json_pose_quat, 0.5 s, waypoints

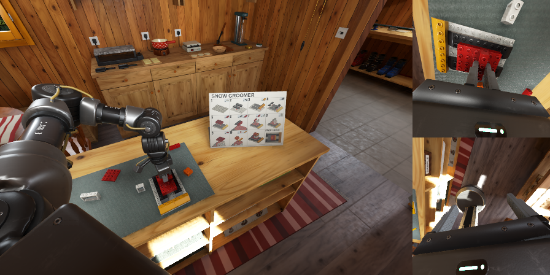R 459 -306 381, 0 0 -100, 0 -100 0, 110. L 417 399 75, 0 0 -100, 54 84 0, 14. Base. Head 28 42. Camera 123 39 689, 66 35 -67, 47 -88 0
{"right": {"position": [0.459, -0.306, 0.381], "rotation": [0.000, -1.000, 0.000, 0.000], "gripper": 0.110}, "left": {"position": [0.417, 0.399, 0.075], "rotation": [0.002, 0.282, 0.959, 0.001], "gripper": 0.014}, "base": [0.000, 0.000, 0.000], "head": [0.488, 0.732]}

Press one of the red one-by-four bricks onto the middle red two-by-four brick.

{"right": {"position": [0.460, -0.305, 0.381]}, "left": {"position": [0.416, 0.398, 0.068], "rotation": [0.000, 0.282, 0.959, 0.001], "gripper": 0.006}, "head": [0.486, 0.732]}
